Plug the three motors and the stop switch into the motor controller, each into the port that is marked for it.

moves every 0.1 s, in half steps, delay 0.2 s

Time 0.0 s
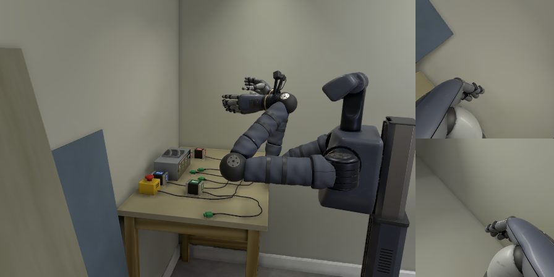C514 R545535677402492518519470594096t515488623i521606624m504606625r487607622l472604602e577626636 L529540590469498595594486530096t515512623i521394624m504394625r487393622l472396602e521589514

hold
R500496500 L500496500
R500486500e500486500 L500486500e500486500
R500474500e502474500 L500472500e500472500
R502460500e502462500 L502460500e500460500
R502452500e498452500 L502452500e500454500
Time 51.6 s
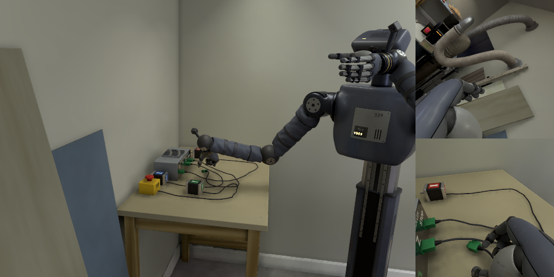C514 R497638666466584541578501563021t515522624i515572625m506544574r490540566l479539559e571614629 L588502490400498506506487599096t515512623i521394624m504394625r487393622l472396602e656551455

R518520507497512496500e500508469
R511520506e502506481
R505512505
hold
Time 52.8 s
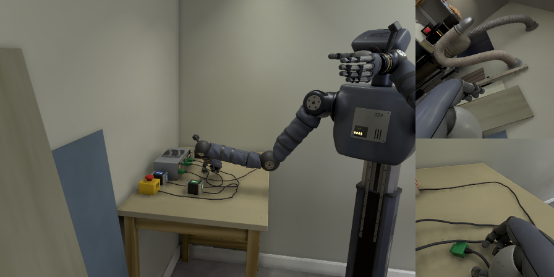C514 R501648669473587542585500553021t515522624i515572625m506544574r490540566l479539559e569616619 L588502490400498506506486599096t515512623i521394624m504394625r487393622l472396602e656551455

R485502526
R487500525
R488498521
R489498517t500503500i500495500
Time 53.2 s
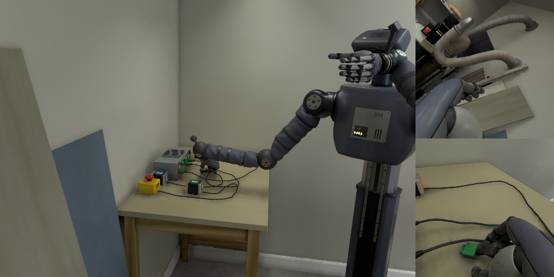C514 R498649674473587542585500553021t515522624i515572625m506544574r490540566l479539559e567614619 L588502490400498506506486599096t515512623i521394624m504394625r487393622l472396602e656551455

R494498509t500511500i501489500
R501500504t500501500i500498500
Rt500508499i501492498m500500499r500500499l500500499
Rt500504499m501500500l500501500
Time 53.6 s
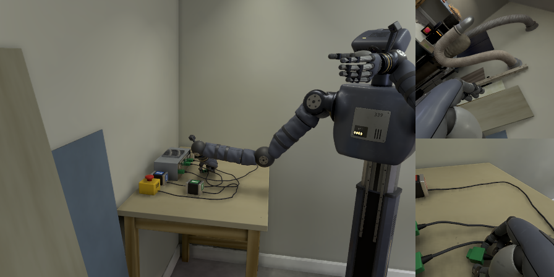C514 R497649677473587542585500553012t515528624i516565626m506544574r490540566l479539559e564612620 L588502490400498506506486599096t515512623i521394624m504394625r487393622l472396602e656551455

Rt501512497i502487497m500500498r500500498l500501498
Rt501518494i502481494m500500497r500500497l500500497
R500498500t502519494i503480493m500500497l500500497
R504488499502498500500m500500497r500500497l501500498
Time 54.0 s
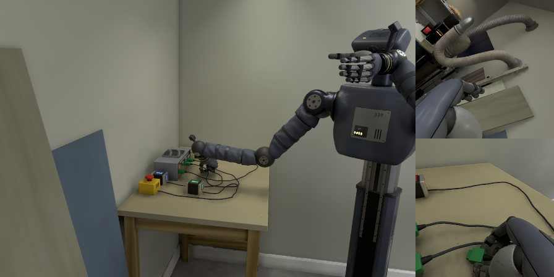C514 R497649677473587542585500553010t515529624i516563625m506544573r490540564l479540558e564612621 L588502490400498506506486599096t515512623i521394624m504394625r487393622l472396602e656551455

R505476497502494502500m500500497r500500497l501501498
R505474495503488504500t502519494m500500497l501501498
R505474493504480507500m500500497r500500497l500500498
R500476490506474509500m500500497l500500498
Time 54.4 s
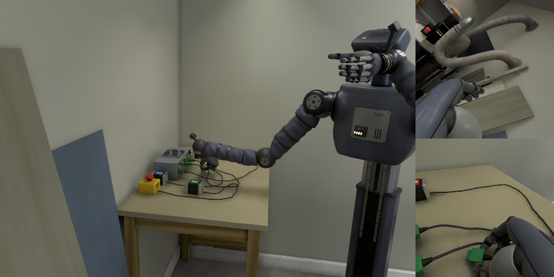C514 R497645676470586542582501557009t515529624i517562625m506544568r490540560l479540554e567614621 L588502490400498506506486599096t515512623i521394624m504394625r487393622l472396602e656551455

R495480487508470511500
R489486484509466513500m500500497r499501498l500501498
R484492483509464513500
R479498486509464513500
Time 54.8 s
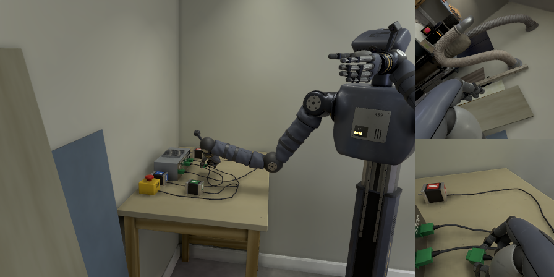C514 R496641673455581538568503573009t515529624i517563625m506544565r490540558l479540552e577620622 L588502490400498506506486599096t515512623i521394624m504394625r487393622l472396602e656551455

R477504488509466513500m500501499r500502499l500501499
R476506493509466513500e540512524
R474508495509464513500e539508531
R475506497507466513500
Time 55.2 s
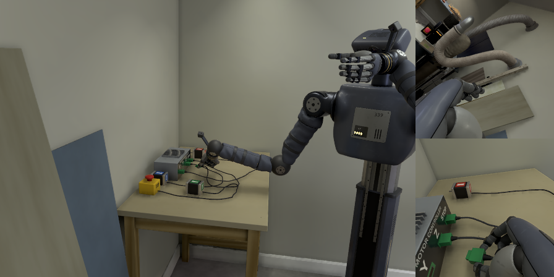C514 R490641670440574530547503588009t515529624i517563625m506545563r490542556l478542551e585623625 L588502490400498506506486599096t515512623i521394624m504394625r487393622l472396602e656551455

R475506499507468513500
R476506501506474511500
R476508503504480507500
R474506503503488504500
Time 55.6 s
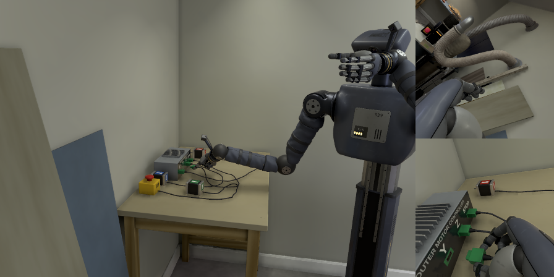C514 R484642670428567518526501597009t515529624i517563625m506545563r490542556l478542551e592623630 L588502490400498506506486599096t515512623i521394624m504394625r487393622l472396602e656551455

R475506505
R482502502
hold
hold
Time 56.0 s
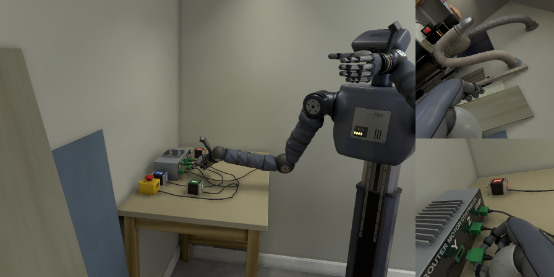C514 R479643670426566515520500598009t515529624i517563625m506545563r490542556l478542551e589622631 L588502490400498506506486599096t515512623i521394624m504394625r487393622l472396602e656551455

hold
hold
R496502503496502503500
R493502504493506506500
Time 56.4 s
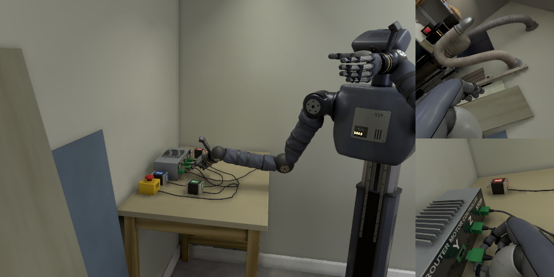C514 R479643670426566515520500598009t515529624i517563625m506545563r490542556l478542551e589622631 L588502490400498506506486599096t515512623i521394624m504394625r487393622l472396602e656551455

R489500504495506503500
R486500503496506503500
R482500504
R482500504
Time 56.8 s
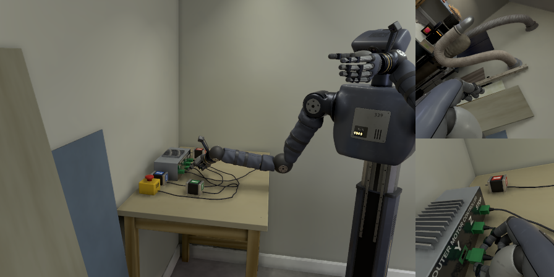C514 R477644671425564516524504597009t515529624i517563625m506545563r490542556l478542551e586622630 L588502490400498506506486599096t515512623i521394624m504394625r487393622l472396602e656551455

hold
hold
R496500501
hold
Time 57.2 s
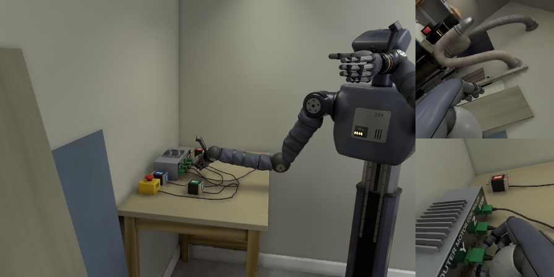C514 R475644672425564516525505597009t514529624i517562625m506545563r490542556l478542551e584621629 L588502490400498506506486599096t515512623i521394624m504394625r487393622l472396602e656551455

R494500499t504523492i503477491
R489500498500504500500t505530488i504469486
R485500495500508500500t505531487i504468485
R480500494500508500500
R477502497500506500500t507531487
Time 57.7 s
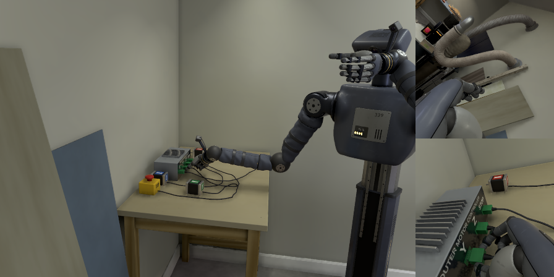C514 R475643671425564518527505596009t513530624i518562625m506545563r490542556l478542551e582621628 L588502490400498506506486599096t515512623i521394624m504394625r487393622l472396602e656551455

R475502499
R474500501e480488504
R476502501t507529488i506468485e485490507
Rt507528489i506469486
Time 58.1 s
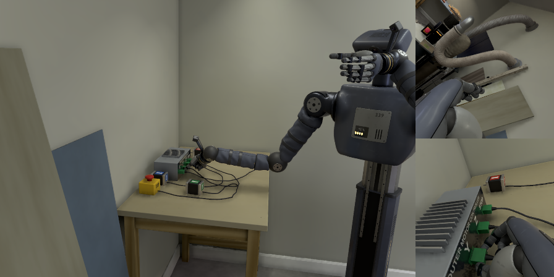C514 R473643671427565521531505595008t512531623i515563625m507545563r490542556l478542551e579619627 L589502490400498506506486599096t515512623i521394624m504394625r487393622l472396602e656551455

hold
Rt508526490
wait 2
R492502500t504513496i503484495
R502500502t500501500i500499500
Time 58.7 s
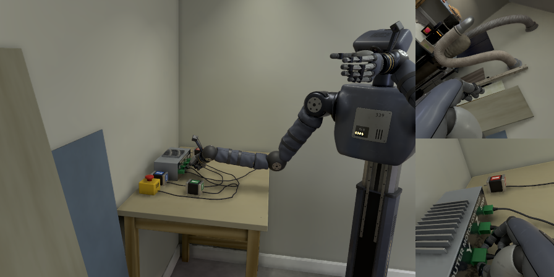C514 R473643671427565521531505595007t510532623i515564625m507545563r490542556l478542551e579619628 L589502490400498506506486599096t515512623i521394624m504394625r487393622l472396602e656551455

R502500502500500500500t500499500i500501500
R504498501
R512492498t500499500i500501500
R522482496t500497500i500502500
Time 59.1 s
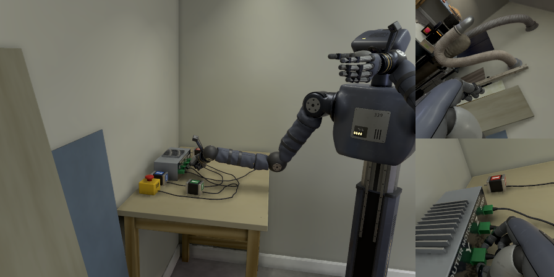C514 R473643671426564521531505595011t510530623i515567626m507545563r490542556l478542551e580620628 L588502490400498506506486599096t515512623i521394624m504394625r487393622l472396602e656551455

R535468493500496500500t502488500i500510499m500499505r500498503l500499501
R545456491502490500500t503490501i500509499m500498507r500498506l501498505
R555444491504480499500t503493501i500505500m500498507r500498506l500498504e566512531
R558438492506472499500t503498501m500500506r500500503l501498504e574506544
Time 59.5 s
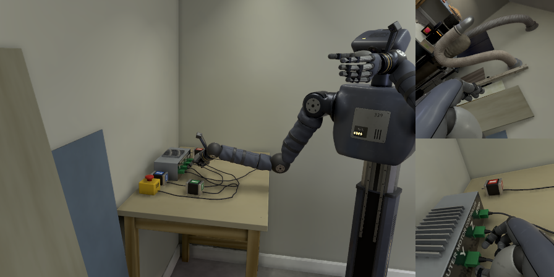C514 R478638670426565519529505596020t511523623i515573625m507544566r490541558l478541551e584621628 L588502490400498506506486599096t515512623i521394624m504394625r487393622l472396602e656551455

R552440495506472499500m500501504r500500502l500499504e566500544
R540446498504478501500m500501503r500500502e550494537
R528460498502486500500r500500502l500500503
R516472499r500500502
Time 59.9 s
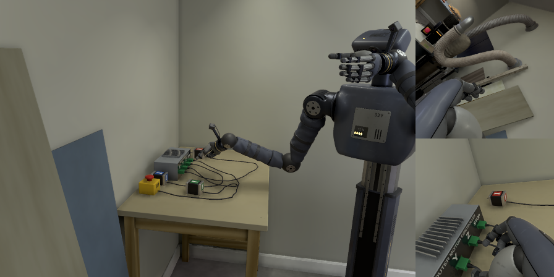C514 R491624668424564507510501599026t515519624i515575626m507544573r490540563l478539558e600622638 L588502490400498506506487599096t515512623i521394624m504394625r487393622l472396602e656551455

R508486500500498500500r500500502
hold
hold
hold
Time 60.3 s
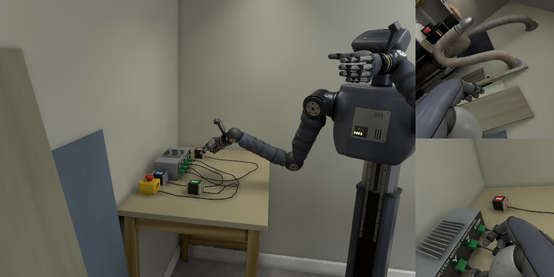C514 R493620668424564505507500600026t515519624i515575626m507544574r490540566l478539560e602622639 L588502490400498506506486599096t515512623i521394624m504394625r487393622l472396602e656551455

hold
hold
hold
hold
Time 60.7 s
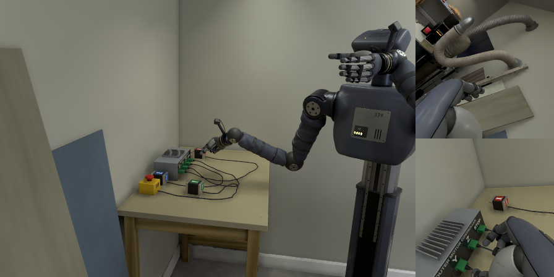C514 R493621668424564505507500600026t515519624i515575626m507544574r490540566l478539560e602622639 L588502490400498506506486599096t515512623i521394624m504394625r487393622l472396602e656551455

hold
hold
hold
hold
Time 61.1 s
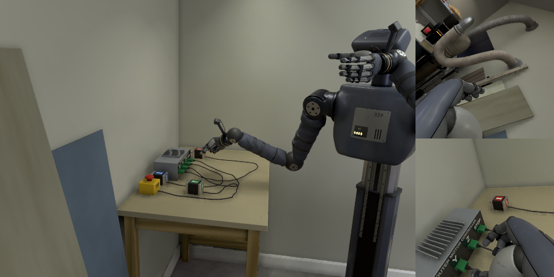C514 R493621668424564505507500600026t515519624i515575626m507544574r490540566l478539560e602622639 L588502490400498506506486599096t515512623i521394624m504394625r487393622l472396602e656551455

done
